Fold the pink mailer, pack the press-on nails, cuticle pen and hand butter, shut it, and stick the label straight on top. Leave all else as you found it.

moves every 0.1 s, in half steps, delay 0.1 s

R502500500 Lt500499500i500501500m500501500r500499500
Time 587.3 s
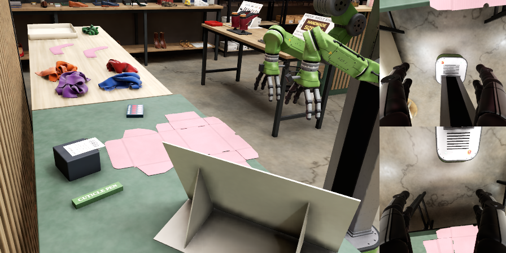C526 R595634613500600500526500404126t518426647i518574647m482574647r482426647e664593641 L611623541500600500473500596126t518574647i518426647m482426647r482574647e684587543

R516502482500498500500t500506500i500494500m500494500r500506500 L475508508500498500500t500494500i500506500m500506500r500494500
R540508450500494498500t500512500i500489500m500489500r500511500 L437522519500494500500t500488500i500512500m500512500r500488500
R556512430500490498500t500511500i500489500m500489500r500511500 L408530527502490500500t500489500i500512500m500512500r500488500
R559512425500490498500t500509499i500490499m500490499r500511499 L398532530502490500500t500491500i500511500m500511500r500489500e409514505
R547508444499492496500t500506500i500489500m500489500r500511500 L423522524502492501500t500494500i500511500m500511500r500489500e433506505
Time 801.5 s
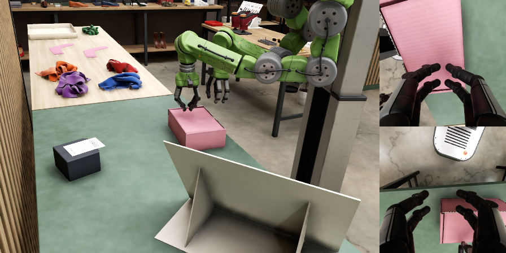C526 R536637599494600493533495406053t519465647i518535646m482535647r482465647e610598628 L503634568504600504400504492008t519512647i518488647m482488646r482512647e572585542

B503506482
hold
hold
hold
hold
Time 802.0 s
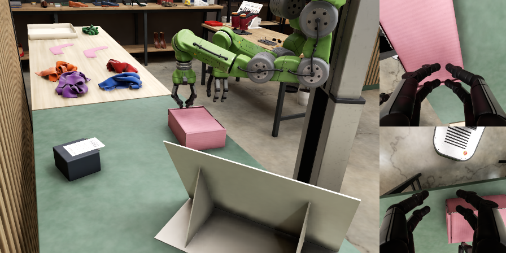C526 R537637602493599493528495404053t519465647i518535646m482535647r482465647e612598627 L502634573503600503400504497008t519512647i518488647m482488646r482512647e570586542

hold
hold
hold
hold
L481496478492492510500t500501500i500498500m500498500r500502500
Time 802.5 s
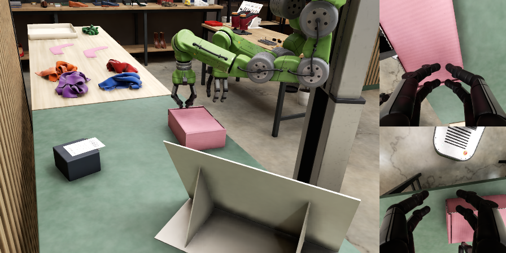C526 R537637602493600493528495404053t519465647i518535646m482535647r482465647e611598627 L502634572504600504400504497008t519512647i518488647m482488646r482512647e570586542

L455494455484486520500t500507500i500493500m500492500r500507500
L444494443481482525500t500512500i500488500m500487500r500513500
L444494443482482527500r500511500
L446494445482482527500t500506500i500493500
L448494444482482527500
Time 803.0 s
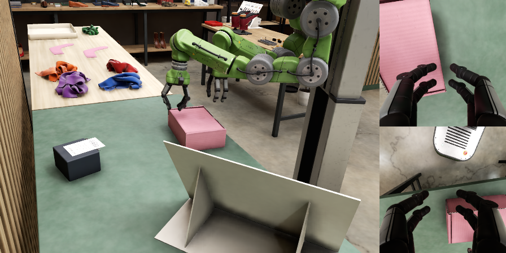C526 R537637602493600493528495404053t519465647i518535646m482535647r482465647e611598627 L489633560486598489403484484030t519524647i518477647m482477646r482523647e569588541

L448494444482482529500
L446496445482482531500
L446496445484484530500
L446496445484484530500
L446496445487484532500
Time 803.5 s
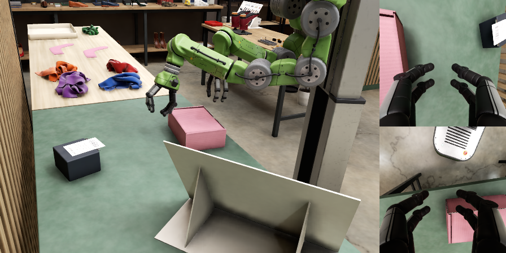C526 R537637602493599493528495404053t519465647i518535646m482535647r482465647e611598627 L474632545465589471413458474033t519525647i518475647m482475646r482525647e567593540

L446496445487486532500
L446496443487486534500
L446496445487486534500
L446498445489486533500
L446496445490488535500
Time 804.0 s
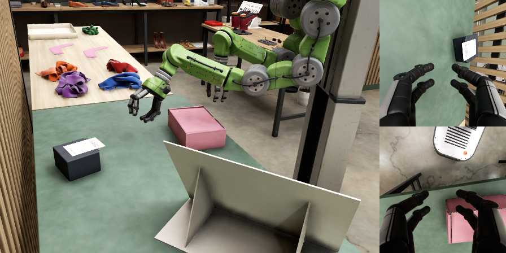C526 R537637602493599493528495404053t519465647i518535646m482535647r482465647e611598627 L460631531449574457431435470033t519525647i518475647m482475646r482525647e565597538

L446498445490490535500
L446498445490490535500
L446496445490490535500
L451498448491492533500
L470498468495496522500
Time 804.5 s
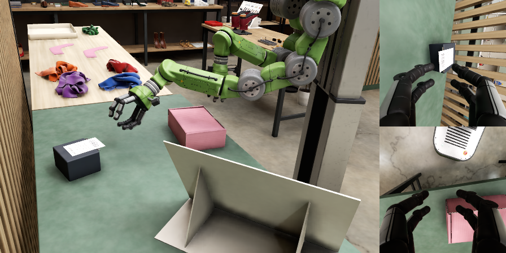C526 R537637602493599493528495404053t519465647i518535646m482535647r482465647e611598627 L444630516435552444457414471034t519525647i518475647m482475646r482525647e561600536

L491498488
hold
L504498501500500502500
hold
hold
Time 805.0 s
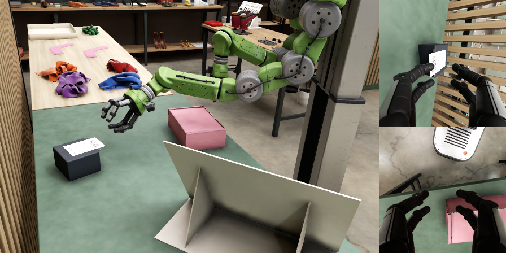C526 R537637602493599493528495404053t519465647i518535646m482535647r482465647e612598627 L440629512431544442467410472034t519525647i518475647m482475646r482525647e559601535

hold
hold
L500498498
hold
L501498498
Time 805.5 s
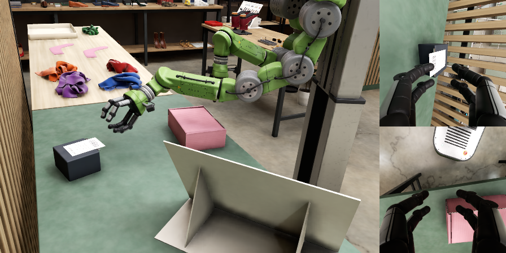C526 R537637602493600493528495404053t519465647i518535646m482535647r482465647e611598627 L440629511431544442467410472034t519525647i518475647m482475646r482525647e559601535

hold
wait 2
L496526499492500510500
L489552496484500520500
L487564495481502523500
L482558494482502521500
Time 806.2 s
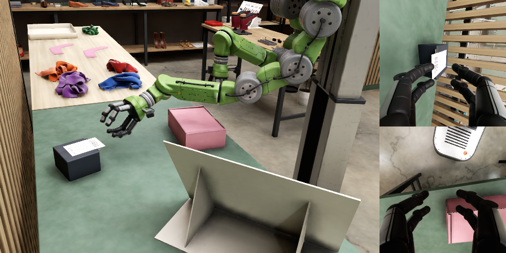C526 R537637602493600493528495404053t519465647i518535646m482535647r482465647e611598627 L438636510428533439475406478034t519525647i518475647m482475646r482525647e557604536

L478546487487502515500
L473526480492502510500
L474512477
L479502480
L489500486
